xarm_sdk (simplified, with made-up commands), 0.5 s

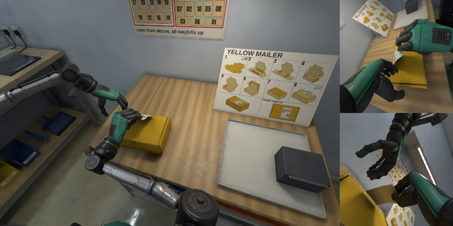R 549 8 934, 86 -28 -43, 49 23 84, 0, tips 15 40 123, 21 52 125, 4 50 125, -12 46 121, -28 49 109. L 554 119 918, -14 5 -99, -56 82 12, 55, tips 15 -12 124, 21 -82 125, 4 -82 125, -12 -83 122, -28 -85 109. Base. Camera 222 -307 1392, 61 30 -73, 34 -93 -9
right.set_servo_cartesian([549.1, 7.5, 934.4, 117.0, 19.7, 81.6])
right.set_gripper_position(0)
right.move_thumb(15.4, 39.7, 123.4)
right.move_index(20.8, 52.1, 125.5)
right.move_middle(4.3, 49.6, 125.1)
right.move_ring(-12.4, 45.7, 121.1)
right.move_little(-27.9, 49.4, 109.0)
left.set_servo_cartesian([553.9, 118.9, 917.7, 173.3, -5.2, -145.2])
left.set_gripper_position(488)
left.move_thumb(14.9, -11.9, 124.4)
left.move_index(21.0, -82.0, 125.5)
left.move_middle(4.3, -82.1, 125.3)
left.move_ring(-12.4, -82.9, 121.6)
left.move_little(-27.9, -84.6, 108.9)
base.move(0.0, 0.0, 0.0)

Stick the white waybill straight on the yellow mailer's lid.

right.set_servo_cartesian([528.4, 9.2, 896.7, 115.2, 19.7, 81.1])
right.set_gripper_position(4)
right.move_thumb(15.3, 45.8, 121.4)
right.move_index(20.4, 47.8, 124.0)
right.move_middle(4.6, 45.8, 123.0)
right.move_ring(-12.3, 45.6, 121.1)
right.move_little(-27.8, 49.9, 109.0)
left.set_servo_cartesian([558.4, 53.8, 897.5, 173.3, -5.1, -145.3])
left.set_gripper_position(490)
left.move_thumb(15.0, -11.6, 124.4)
left.move_index(21.0, -81.7, 125.5)
left.move_middle(4.4, -82.3, 125.4)
left.move_ring(-12.4, -82.4, 122.0)
left.move_little(-27.5, -84.4, 109.0)
base.move(0.0, 0.2, 0.0)
